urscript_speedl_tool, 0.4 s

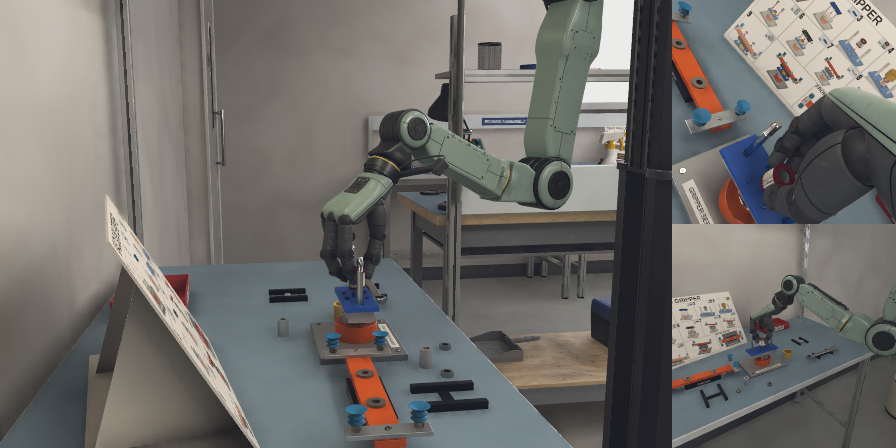R 33 262 1078, 0 100 0, -79 0 -61, 19, tips 20 36 148, 30 72 150, 8 75 150, -14 52 68. Base. Camera 389, 0 17 99, 100 1 0

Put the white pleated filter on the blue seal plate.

speedl(in_tool([0.002, 0.002, 0.022, 0.03, 0.01, 0.00]), a=5)
rq_move(246)
set_thumb([-0.003, -0.012, 0.003])
set_index([0.002, 0.008, 0.002])
set_middle([0.001, 0.005, 0.002])
set_ring([0.000, 0.000, 0.000])
set_base([0.000, 0.000, 0.000])
